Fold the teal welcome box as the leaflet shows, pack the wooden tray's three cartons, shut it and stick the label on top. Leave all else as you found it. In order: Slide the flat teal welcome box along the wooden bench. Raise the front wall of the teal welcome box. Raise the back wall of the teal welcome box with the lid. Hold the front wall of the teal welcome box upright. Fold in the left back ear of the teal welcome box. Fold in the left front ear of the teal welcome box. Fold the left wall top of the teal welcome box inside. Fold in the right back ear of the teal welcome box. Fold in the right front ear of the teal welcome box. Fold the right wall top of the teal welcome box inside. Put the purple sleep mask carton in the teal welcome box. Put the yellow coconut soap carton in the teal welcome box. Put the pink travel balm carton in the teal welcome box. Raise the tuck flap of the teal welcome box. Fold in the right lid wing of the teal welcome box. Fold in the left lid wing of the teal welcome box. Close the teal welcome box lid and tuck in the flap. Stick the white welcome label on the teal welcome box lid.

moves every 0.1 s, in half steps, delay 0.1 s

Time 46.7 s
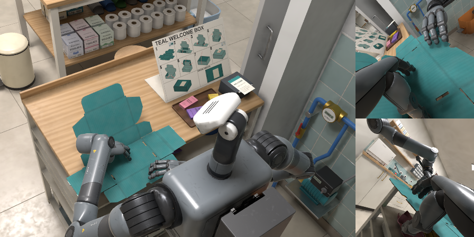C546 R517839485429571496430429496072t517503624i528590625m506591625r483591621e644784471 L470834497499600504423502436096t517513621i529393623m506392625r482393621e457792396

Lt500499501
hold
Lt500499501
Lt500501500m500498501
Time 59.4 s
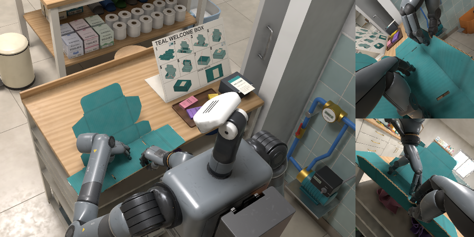C546 R504824490477595519428470562005t517537624i525559625m506556625r487557621e617805444 L471834498499600504424502436096t518509622i529393623m506393625r482393621e458792396

Rt501507497i500496498m500498498r500496500
Rt503523490i499489495m500494496r500497500
Rt505535480i499481490m500490493 Lt500499500
Rt506537479i498479490m500489494
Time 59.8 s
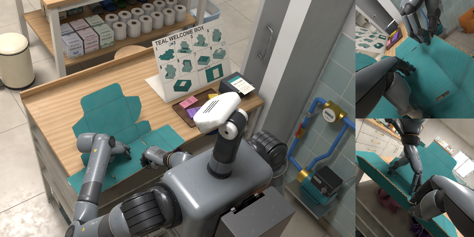C546 R504824490477595519428470562000t517539623i524556624m506554624r487551621e617805444 L471834498499600504424501436096t518509622i529393623m506393624r482393621e458792396

Ri498478489m500488494r501493497
Rt506535480
hold
hold
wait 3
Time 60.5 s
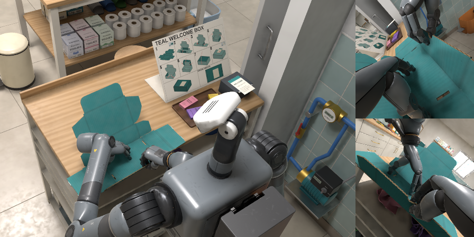C546 R504824491477595519428470562000t517541623i524556624m506553624r487550621e617805444 L471834498499600504424501436096t518509622i529393623m506393624r482393621e458792396

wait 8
R500502502500500498500 L484488482490498501500t499495501i500504501m500511502r500504500
L468456466490492499500t499492503i499507501m500515502r501506500
L453446459490482497500t499496502m500510500r501506500
R500502500 L446464452489474491500t500494502i500504501m500498499r500501500
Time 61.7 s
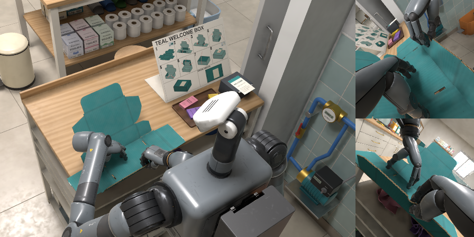C546 R504824491477595519427470562000t517541623i524556624m506553624r487550621e617805445 L466828493500600500426500432086t517504623i529399624m506405626r482398621e456791394

R496502502498500498500 L444482456491470489500t500496500i499506501m500499499r500505500
R493500507496502497500 L447492464490468487500t500498500i500504501m500500499r501508500
R491500507496502497500 L452494472490468485500t500486501i499510501m500506499r501509500
R489502509496502497500 L455494475492468485500t500499499i500502499m500503499r500502500
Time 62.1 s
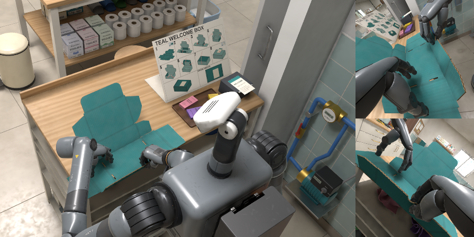C546 R503824491479596518427472563000t517541623i524556624m506553624r487550621e616805445 L456824484509599494443500418079t517500624i528405625m506405625r483405621e454790385

R491502509496502497500 L457494479494468485500t500499499i500502499m500505500r500504500
R491504509496502497500 L462492483494468485500t500502499i500501499m500505500r500505500
R489504509496502497500 L464492484494468485500t500497500i500505500m500505501
R489504509496502497500 L464494486496468484500t500496500i499505500m500505500r500505500
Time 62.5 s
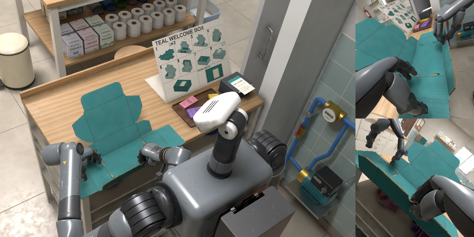C546 R501823493481597515428476565000t517541623i524556624m506553624r487549621e612806447 L448822480522597494465502406070t517496624i528409625m506411624r484410621e454790379

R489504509496502497500 L464494488496470484500t500498500i500501500m500501500r500504500
R491504509495502495500 L464496488498470484500t500490500i500506500m500503499r500504500
R491504509495502495500 L467496490498468486500t500499500i500502500m500502500r500502500
R489504511 L471498493498468484500t500497500i500503500r500503500
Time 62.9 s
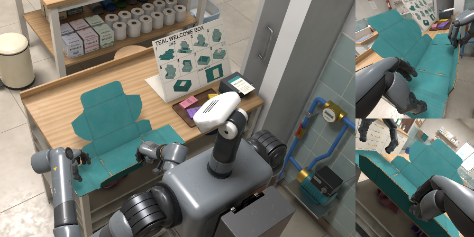C546 R499823494484598512428480566000t517541623i524556624m506553624r487549621e608807449 L441820477535594499488503401059t517489624i527415625m506414624r484415621e456791375

R489504511496502497500e486502518 L475498497500468484500t501485498i499510499m500507499
R489504509496502497500e487500526 L478500499502468486500t500497500i500505500m500504500r500504500
R489504511496502497500e487502522 L482500502502468486500t500493499i500505500m500504500e525516491
R491504509496502497500e486502514 L485500506502468486500t499504501m500502501r500504500
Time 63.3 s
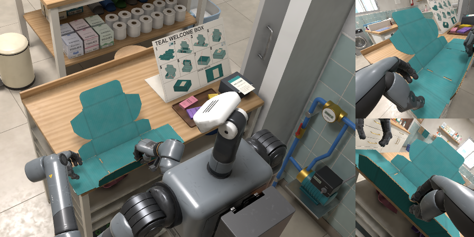C546 R497823496486599510428483568000t517541623i524556624m506553624r487549621e604807452 L436819476544589509512504401045t517482623i526422624m506420624r484418621e459792372

R491504509496502497500t505534481e486500516 L484502520502468486500t500502500
R489504509496502497500e489498524 L480508535502468486500t500501500i500502500m500502500
R491506511e490500519 L471512556502468486500t500497500m500501500r500502500
R493506509498502498500e493500509 L463516573502468486500t500490499i500505500m500502500r500503500
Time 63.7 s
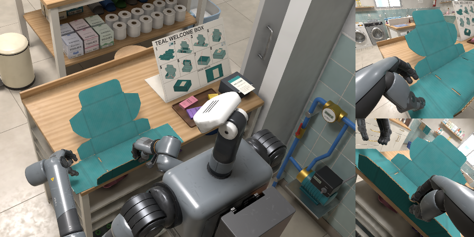C546 R495823497489599507429487569000t517541623i524556624m506553624r487549621e601807456 L432820482550584522536503407045t517484623i526423625m506422625r485421621e463796373

R497508504 L460520586501470488500t500499500i500501500m500501500r500503500
R499510504 L462520585501474490500t501489498i499507499m500505499
L477514555501484496500t500504500i500499500m500502500
hold
